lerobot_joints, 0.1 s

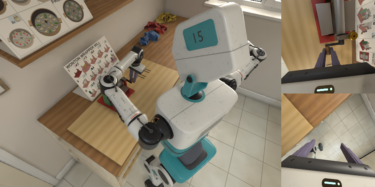R joints -21 95 39 100 -83 107 -142, 361 -504 1037, 0 0 -100, -41 -91 0, 112. L joints 97 6 -94 71 -91 89 -2, 539 8 959, 13 7 -99, 91 39 15, 19. Torso joints 353. Base. Camera -154 427 1773, 52 -37 -77, -58 -82 0
{"right_j1.pos": -21.1, "right_j2.pos": 94.7, "right_j3.pos": 38.9, "right_j4.pos": 99.7, "right_j5.pos": -82.6, "right_j6.pos": 106.7, "right_j7.pos": -142.5, "right_grip.pos": 87, "left_j1.pos": 97.4, "left_j2.pos": 5.9, "left_j3.pos": -94.2, "left_j4.pos": 70.9, "left_j5.pos": -90.5, "left_j6.pos": 89.4, "left_j7.pos": -2.3, "left_grip.pos": 15, "t1.pos": 352.9, "forward.pos": 0.0, "left.pos": 0.0, "turn_left.pos": 0.0}

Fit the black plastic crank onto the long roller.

{"right_j1.pos": -21.1, "right_j2.pos": 94.7, "right_j3.pos": 38.9, "right_j4.pos": 99.7, "right_j5.pos": -82.5, "right_j6.pos": 106.7, "right_j7.pos": -142.5, "right_grip.pos": 87, "left_j1.pos": 97.1, "left_j2.pos": 6.1, "left_j3.pos": -94.3, "left_j4.pos": 71.0, "left_j5.pos": -90.6, "left_j6.pos": 89.0, "left_j7.pos": -2.3, "left_grip.pos": 13, "t1.pos": 352.8, "forward.pos": 0.0, "left.pos": 0.0, "turn_left.pos": 0.0}
